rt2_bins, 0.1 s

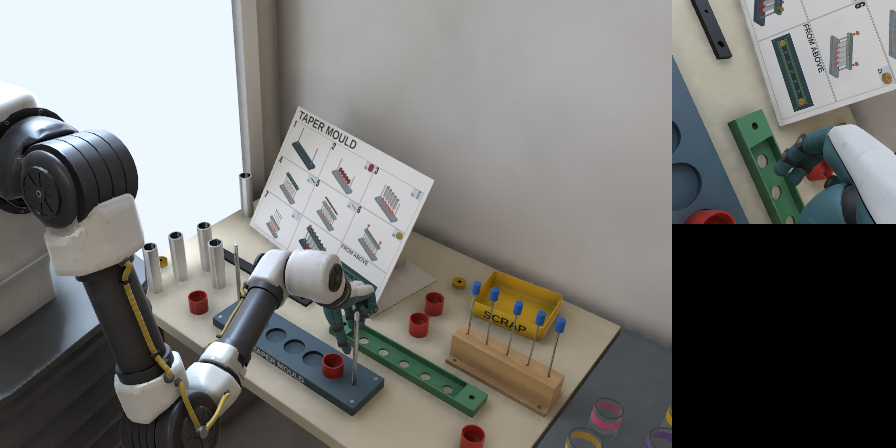R 386 -334 859, 2 -27 -96, 97 25 -6, 53, tips 15 13 124, 24 81 125, 6 81 125, -10 40 66, -21 39 60. Base. Camera -439 -762 1729, 72 40 -56, 50 -87 1

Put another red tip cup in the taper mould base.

0 133 115 129 134 132 135 112 128 128 128 128 128 128 128 128 128 128 128 128 128 128 128 128 128 128
